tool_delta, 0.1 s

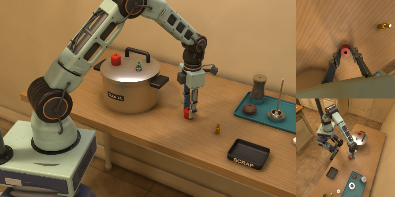R 152 885 1301, -1 100 0, 36 0 -93, 37. Camera 919, 0 54 84, 100 1 0

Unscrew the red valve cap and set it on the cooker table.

R500500503500500500463
